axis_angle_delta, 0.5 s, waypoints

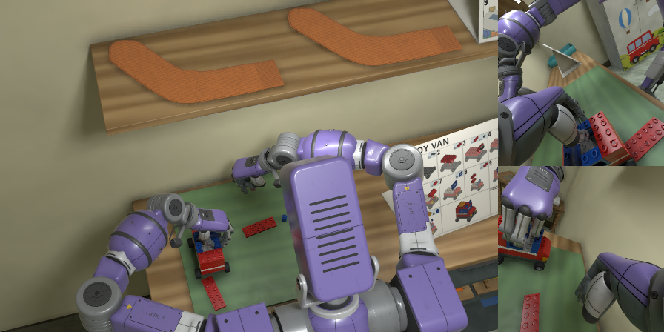R 588 44 892, 0 0 -100, 50 87 0, 0, tips 21 44 80, 17 48 124, 6 43 74, -10 40 66. L 453 160 886, -3 -5 -100, 0 100 -5, 10, tips 15 -33 124, 23 -58 125, 6 -59 125, -10 -43 56. Base. Camera -371 313 2361, 57 -16 -81, -28 -96 0

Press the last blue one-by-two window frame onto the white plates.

right position: 0.1 0.0 0.0; thumb: 0.1 0.0 0.0; index: 0.0 0.0 0.0; middle: 0.0 0.0 0.0; ring: 0.0 0.0 0.0
left position: -0.1 0.0 0.0; rotation: 0.35 0.60 -0.72 0.4; gripper: 0.0; thumb: 0.2 -1.8 -0.6; index: -0.1 0.8 -0.3; middle: -0.1 0.8 -0.3; ring: 0.0 0.1 0.0
base: -0.1 0.0 0.0
